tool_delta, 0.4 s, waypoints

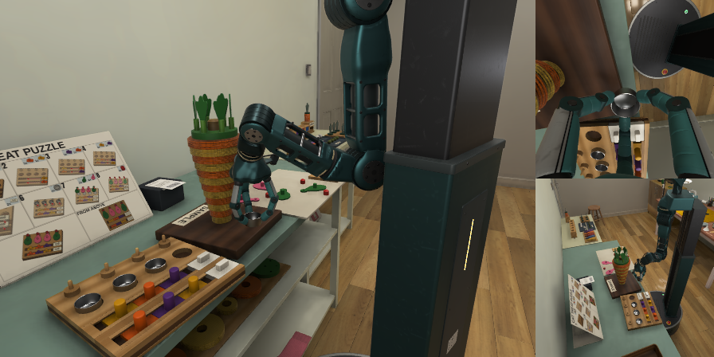R -48 330 748, 0 100 1, 35 0 -94, 37, tips 0 -26 152, 24 14 152, -24 14 152. Base. Camera 1185, -1 30 95, 100 3 0

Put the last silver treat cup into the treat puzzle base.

R403538500499500453485t500512495i484491493m516491493 B500500500
